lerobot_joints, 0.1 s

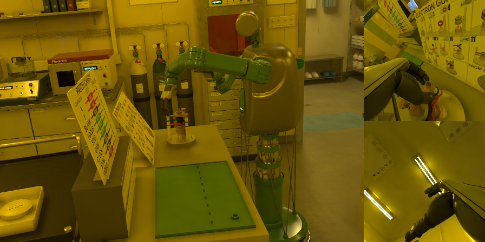R joints 42 71 -82 140 -105 -93 111, 376 -251 347, 93 0 36, -36 0 93, 96, tips 15 -12 123, 21 106 124, 4 106 125. L joints 116 17 -117 88 91 -101 146, 517 179 172, 0 0 -100, -14 -99 0, 31, tips 15 -24 125, 24 -70 125, 7 -70 126. Torso joints 324. Base. Camera 211 1930 702, 13 -94 -31, -99 -11 -8
{"right_j1.pos": 42.3, "right_j2.pos": 70.6, "right_j3.pos": -81.9, "right_j4.pos": 139.9, "right_j5.pos": -104.8, "right_j6.pos": -92.9, "right_j7.pos": 110.9, "right_grip.pos": 100, "right_thumb_x.pos": 15.1, "right_thumb_y.pos": -12.1, "right_thumb_z.pos": 123.1, "right_index_x.pos": 21.2, "right_index_y.pos": 105.7, "right_index_z.pos": 124.2, "right_middle_x.pos": 4.1, "right_middle_y.pos": 106.4, "right_middle_z.pos": 125.3, "left_j1.pos": 116.3, "left_j2.pos": 16.8, "left_j3.pos": -117.4, "left_j4.pos": 87.9, "left_j5.pos": 90.6, "left_j6.pos": -101.2, "left_j7.pos": 146.4, "left_grip.pos": 32, "left_thumb_x.pos": 15.1, "left_thumb_y.pos": -24.1, "left_thumb_z.pos": 124.6, "left_index_x.pos": 23.5, "left_index_y.pos": -69.9, "left_index_z.pos": 125.3, "left_middle_x.pos": 6.7, "left_middle_y.pos": -70.0, "left_middle_z.pos": 125.7, "t1.pos": 324.5, "forward.pos": 0.0, "left.pos": 0.0, "turn_left.pos": 0.0}

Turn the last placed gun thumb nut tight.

{"right_j1.pos": 42.3, "right_j2.pos": 70.7, "right_j3.pos": -81.9, "right_j4.pos": 140.0, "right_j5.pos": -104.8, "right_j6.pos": -92.8, "right_j7.pos": 110.9, "right_grip.pos": 100, "right_thumb_x.pos": 15.0, "right_thumb_y.pos": -12.0, "right_thumb_z.pos": 123.1, "right_index_x.pos": 21.2, "right_index_y.pos": 105.6, "right_index_z.pos": 124.3, "right_middle_x.pos": 4.0, "right_middle_y.pos": 106.3, "right_middle_z.pos": 125.3, "left_j1.pos": 114.8, "left_j2.pos": 15.2, "left_j3.pos": -117.2, "left_j4.pos": 83.8, "left_j5.pos": 93.2, "left_j6.pos": -103.4, "left_j7.pos": 151.0, "left_grip.pos": 32, "left_thumb_x.pos": 15.3, "left_thumb_y.pos": -23.9, "left_thumb_z.pos": 124.7, "left_index_x.pos": 23.5, "left_index_y.pos": -70.1, "left_index_z.pos": 125.7, "left_middle_x.pos": 6.7, "left_middle_y.pos": -69.9, "left_middle_z.pos": 125.7, "t1.pos": 324.4, "forward.pos": 0.0, "left.pos": -0.1, "turn_left.pos": 0.0}
